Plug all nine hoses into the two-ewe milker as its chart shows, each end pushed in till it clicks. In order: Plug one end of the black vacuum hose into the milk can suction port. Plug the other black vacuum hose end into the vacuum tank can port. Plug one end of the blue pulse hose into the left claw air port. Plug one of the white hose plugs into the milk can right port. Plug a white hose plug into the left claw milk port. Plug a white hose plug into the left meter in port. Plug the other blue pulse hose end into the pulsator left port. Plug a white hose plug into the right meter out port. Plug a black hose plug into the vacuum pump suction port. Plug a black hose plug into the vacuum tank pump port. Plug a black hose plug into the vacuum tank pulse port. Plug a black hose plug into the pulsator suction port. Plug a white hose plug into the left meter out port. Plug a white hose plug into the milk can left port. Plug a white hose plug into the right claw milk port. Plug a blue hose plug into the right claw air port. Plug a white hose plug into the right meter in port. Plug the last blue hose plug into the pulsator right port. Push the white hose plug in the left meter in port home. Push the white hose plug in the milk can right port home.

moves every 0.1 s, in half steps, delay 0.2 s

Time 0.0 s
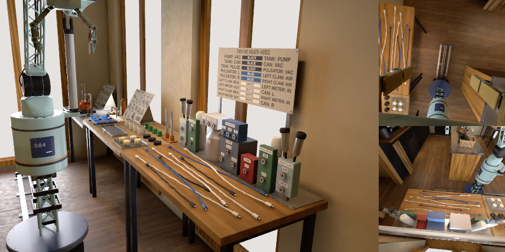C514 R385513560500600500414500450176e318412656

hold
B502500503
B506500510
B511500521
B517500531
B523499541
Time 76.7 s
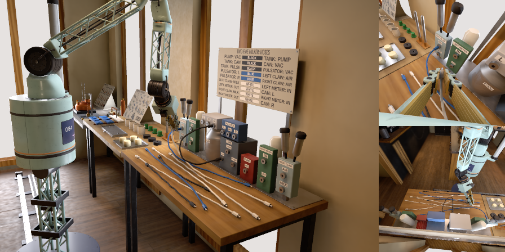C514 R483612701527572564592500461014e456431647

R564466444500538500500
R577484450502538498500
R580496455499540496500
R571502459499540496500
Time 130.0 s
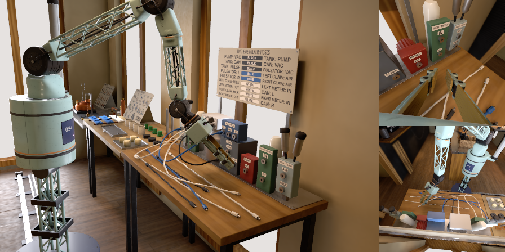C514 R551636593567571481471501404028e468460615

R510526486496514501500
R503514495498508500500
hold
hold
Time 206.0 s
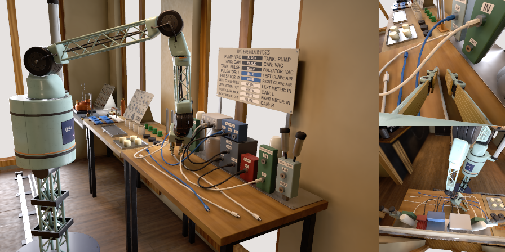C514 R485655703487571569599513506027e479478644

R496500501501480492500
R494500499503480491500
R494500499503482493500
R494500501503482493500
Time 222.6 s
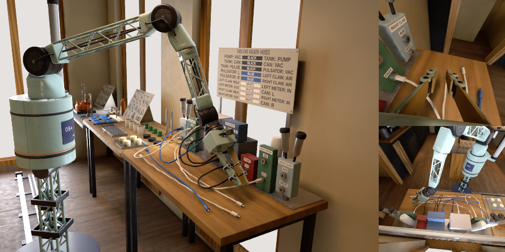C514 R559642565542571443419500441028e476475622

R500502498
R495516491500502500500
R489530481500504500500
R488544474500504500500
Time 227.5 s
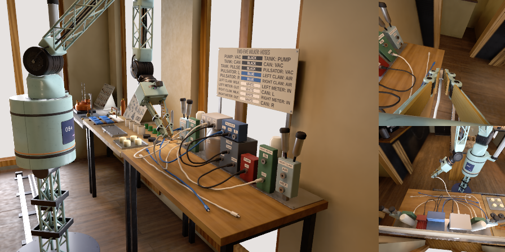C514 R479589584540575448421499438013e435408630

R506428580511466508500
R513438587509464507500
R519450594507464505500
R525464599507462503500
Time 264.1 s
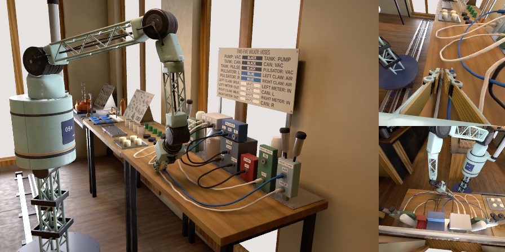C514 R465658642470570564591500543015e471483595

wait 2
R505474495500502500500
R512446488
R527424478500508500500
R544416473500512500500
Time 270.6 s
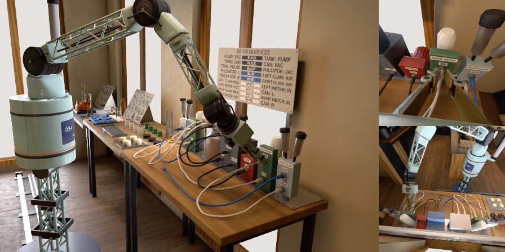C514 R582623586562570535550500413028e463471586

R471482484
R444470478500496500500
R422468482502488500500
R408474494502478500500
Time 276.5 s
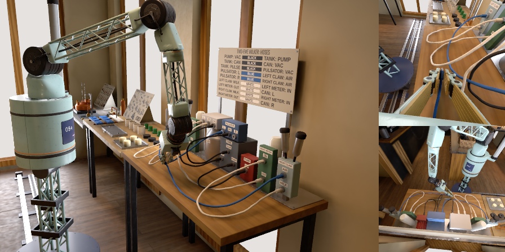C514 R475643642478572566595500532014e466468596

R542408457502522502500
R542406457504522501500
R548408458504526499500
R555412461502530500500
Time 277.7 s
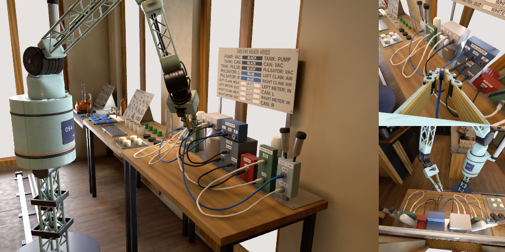C514 R510595622526571566593501463014e441430590

R562486495500540498500
R563498500500540498500
R562514509498540498500
R563528513498540498500
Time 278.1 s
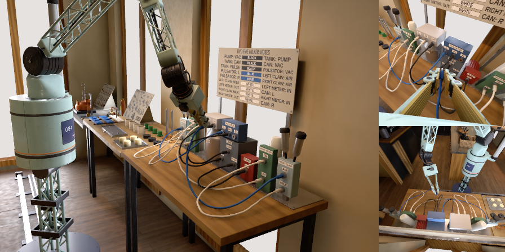C514 R523592620543570557579502439014e440426594

R563540517497540496500
R562550519498538498500
R554550522498530498500
R550544523496522499500
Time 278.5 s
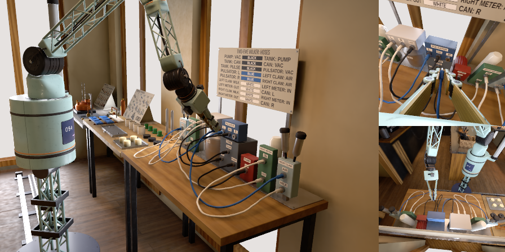C514 R537600624556571543559502419014e448431603

R537534519496514499500
R524522514498506498500
R511512508
hold
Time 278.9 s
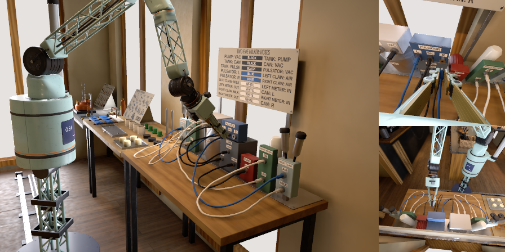C514 R545607627561571536550501414014e454437609

hold
hold
R514498510498502500500
R525496520498506502500
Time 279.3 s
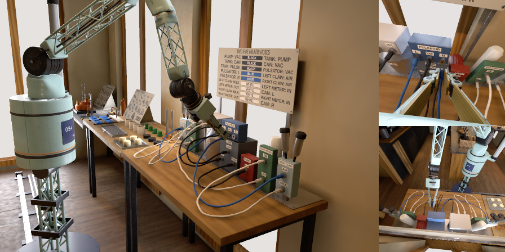C514 R546608628561571536550500414014e455437610

R525498520
R518500511
R513502508
R513502508
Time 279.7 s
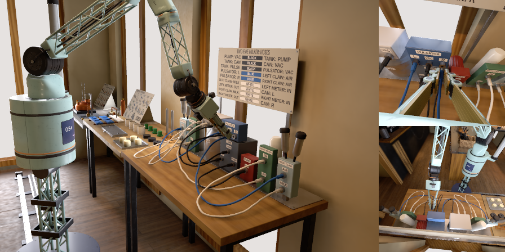C514 R551607632561572534548500412014e456437614

R518500509
R520500511
R522500513
R524500512
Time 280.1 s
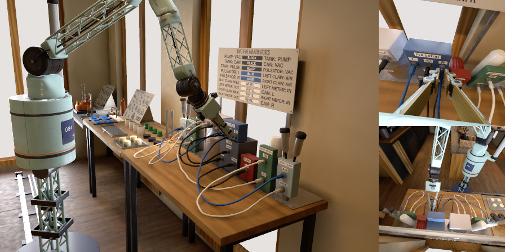C514 R553608633560572534548500412014e457439616

R522498511
R513498506
R506498501
R498498498
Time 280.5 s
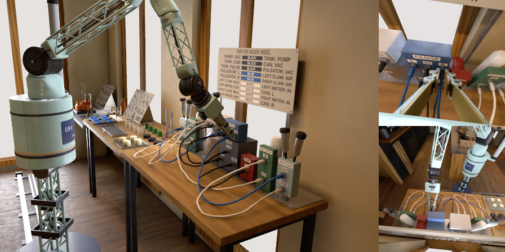C514 R555608634560573533548500412014e457439617

R495498497
R495498497
hold
hold
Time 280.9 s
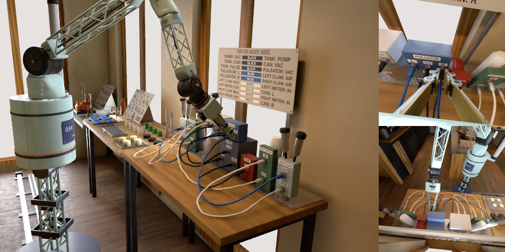C514 R555608634561571534548500412014e458439616

R505498503
R513498506
R513498506
hold
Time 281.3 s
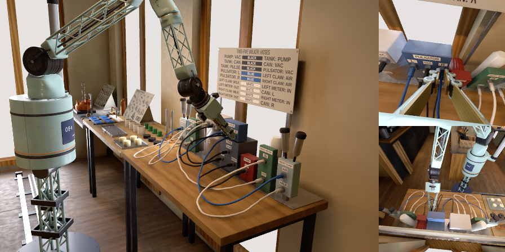C514 R555608634560573534548501413014e457439617

R506500501
R500500498502500498514
hold
hold
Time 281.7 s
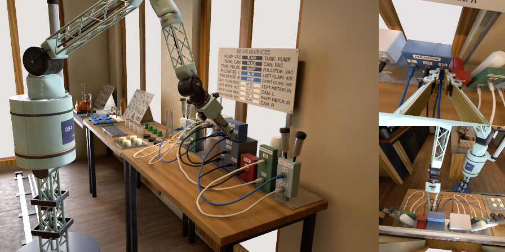C514 R555608634561572533548500412014e457439617

hold
R495498497
R480488489
R463476483500500500540
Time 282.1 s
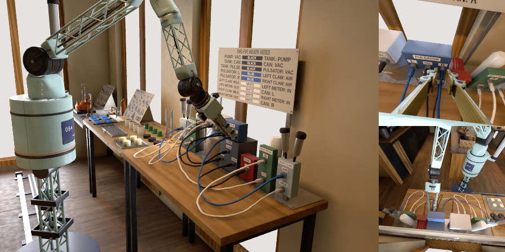C514 R555608634561572534548500412028e457439616

R446464488500500500540
R434456504500500502540
R434450530499502504540
R435448552497502507540
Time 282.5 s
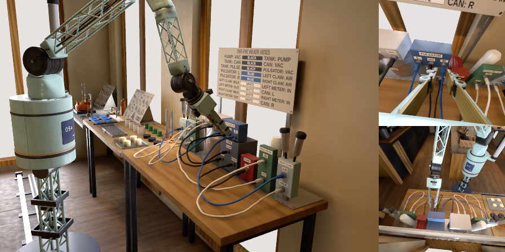C514 R544600632562571533547500412042e451430615

R437450564497502507540
R437450564497502507532
R439448564499502508500
R439448566500502510500
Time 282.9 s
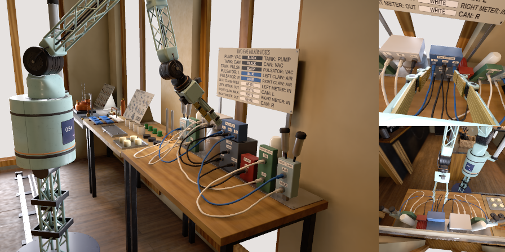C514 R530589644561574529545499411093e441415626

R437448564498502510500
R437450564498502510500
R441452564496502511500
R447454561496504513500
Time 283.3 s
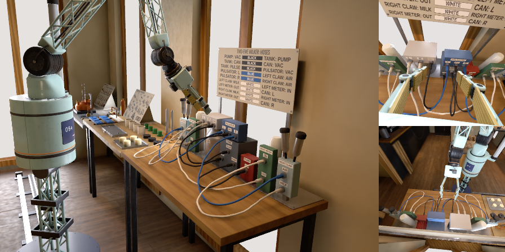C514 R516577658558578526542500409100e428401639

R454458554496506513500
R462466544498506510500
R473478533498504510500
R481486521499502508500
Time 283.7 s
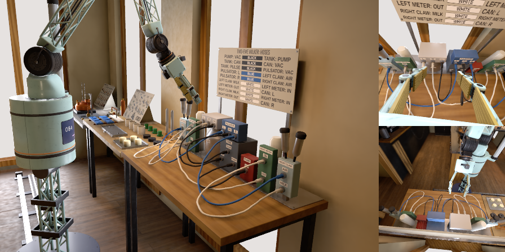C514 R506568669553582521537499407100e414390650

R490494512
R497498505500500502500
hold
hold
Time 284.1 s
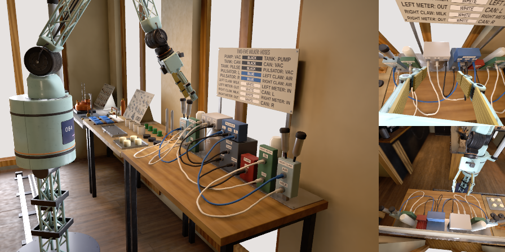C514 R503566672550584519536500407100e411388653

R493516517
R484532539500498498500
R475546562500498498500
R467552572
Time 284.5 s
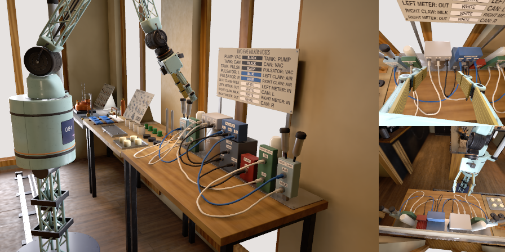C514 R502569676550584520536500407100e413389656

R463556576
R464560578502498498500
R467564578503496495500
R473568575505496495500
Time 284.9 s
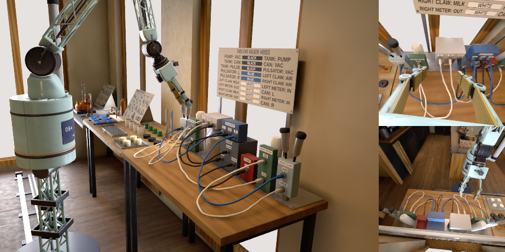C514 R494582692551584519537499407100e421397670

R478574570505492493500
R486578565506490489494
R493580558508490489500
R498580553508488487460
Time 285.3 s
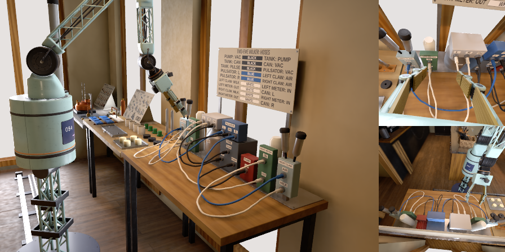C514 R489598708555580524540499409100e435412685

R500572542508486487460
R503560534508488489460
R503544522509492491461
R502532516507494493500
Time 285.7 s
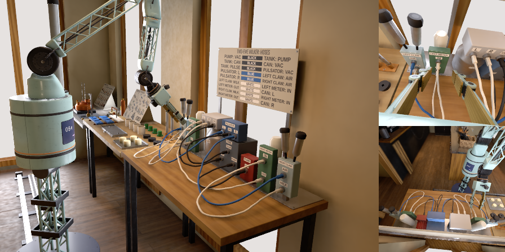C514 R489613718560574531548499412054e450433695

R501516508
hold
R498500498502498500500
hold
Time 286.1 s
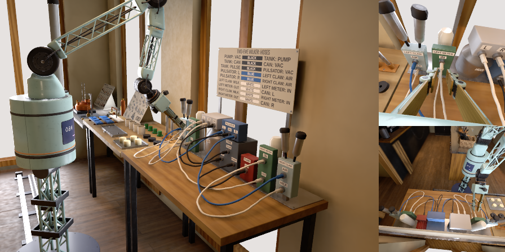C514 R490617720561571535550500413030e454441696

hold
R514508510502500498496
R527516518503500493500
R534522523503500493500
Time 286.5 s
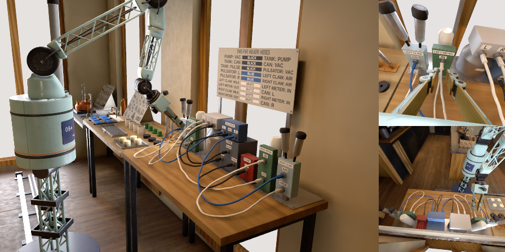C514 R491618720562570536550500413030e455442696

R532520521505500493500
R527516518505500493500
R525514516503500493500
R511508508
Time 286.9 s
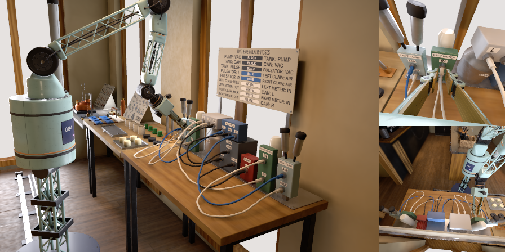C514 R498623725565566538550500414026e459450699

hold
hold
hold
R500500500500500500474
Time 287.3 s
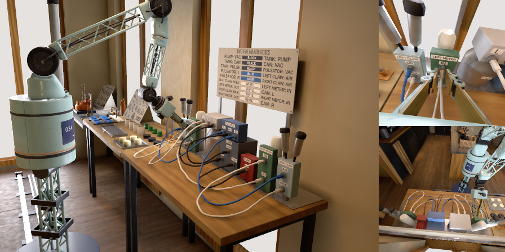C514 R499624726566565538550500414026e459452700

hold
hold
hold
hold
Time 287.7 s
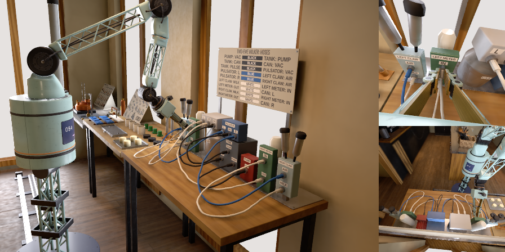C514 R499624726566565538550500414014e459452700

hold
R502498502499500504500
R503494504494500511500
R505492503492500511500
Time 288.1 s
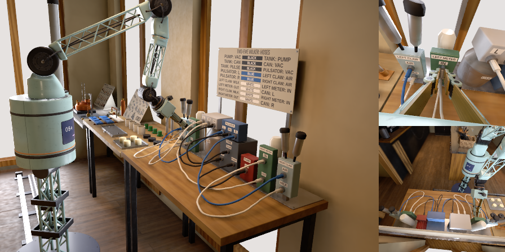C514 R499624726565566538550500414014e459451699

R505494503
R505496503
R509496507503500495500
R516496510
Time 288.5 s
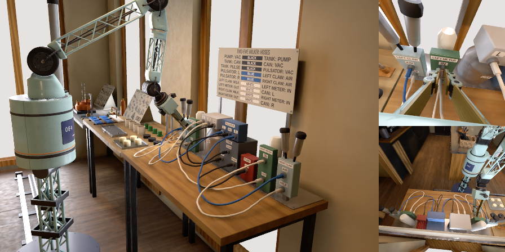C514 R500623726561571535550499414014e455445700

R520498513
R523498515
hold
R518500511
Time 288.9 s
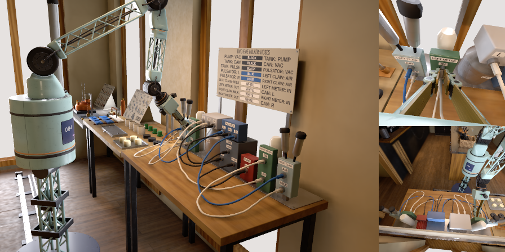C514 R500623726559573534550500414014e455443699

R509500505
R502500502
hold
R500498502
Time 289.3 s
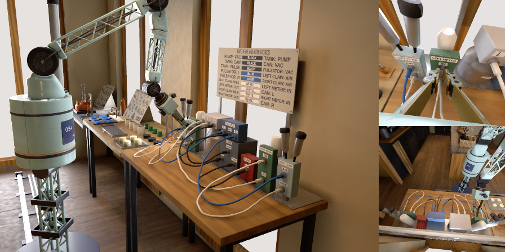C514 R500623726561571535550500414014e456445699

hold
hold
R500498502502500500514
hold
hold
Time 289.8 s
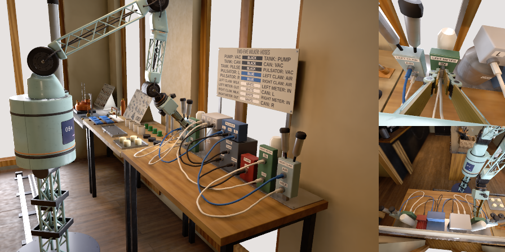C514 R500623726561571535550500413014e456445699

hold
R491496493
R475486484
R463470471
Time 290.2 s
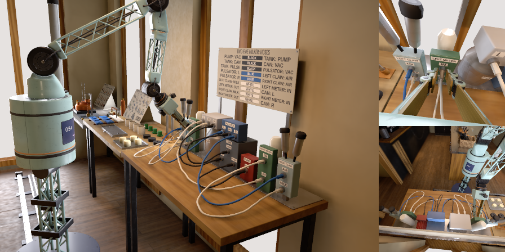C514 R499622726561571536550500414028e455444699

R459456460
R474444449500500500472
R495436440
R514434433
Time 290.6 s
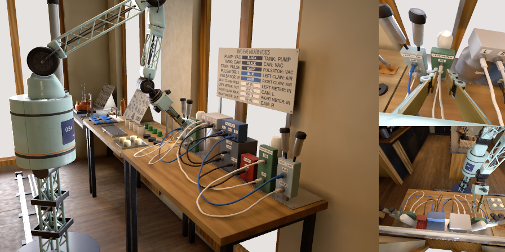C514 R492613718561571535550500413027e452436692

R525438427
R537448425
R547462424
R551480425
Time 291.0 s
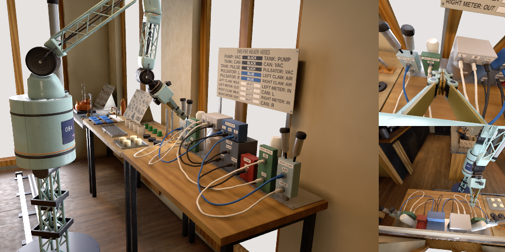C514 R497600703561571535550500413000e447422673

R554494427
R550502434
R540506443
R530506459
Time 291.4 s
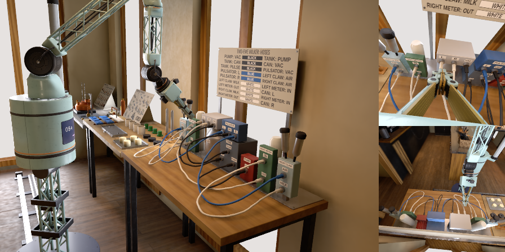C514 R508598687561571536551500414000e447420656

R522504472
R514502484500502498530
hold
R502500498
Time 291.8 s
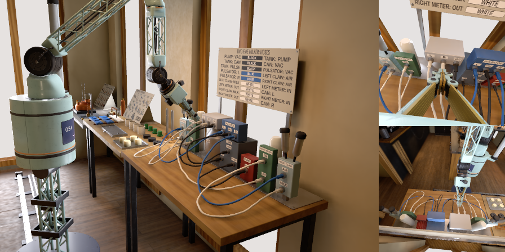C514 R513599680561571536551501414000e449422649

hold
hold
hold
hold
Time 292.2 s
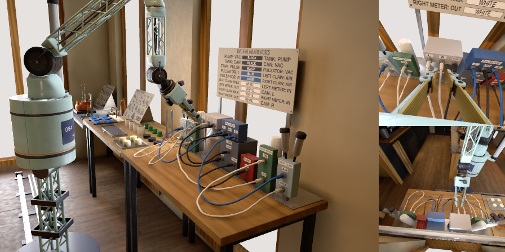C514 R513599680561570536550500413030e449422649

hold
R514508510502500498495
R527516520503500495500
R532522523503500493500
R530522522503500493500
